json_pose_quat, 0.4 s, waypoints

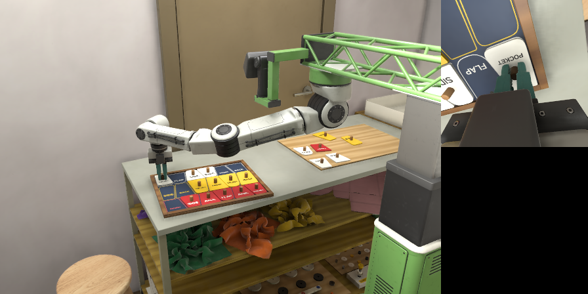R 713 513 31, 0 -1 -100, 30 96 -1, 12. Base. Camera -678 875 762, 84 -38 -39, -42 -91 -3
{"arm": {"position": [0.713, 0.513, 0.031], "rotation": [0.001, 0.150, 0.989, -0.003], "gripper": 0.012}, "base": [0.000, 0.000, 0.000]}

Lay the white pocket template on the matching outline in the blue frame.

{"arm": {"position": [0.713, 0.513, 0.027], "gripper": 0.033}, "base": [0.000, -0.001, 0.000]}
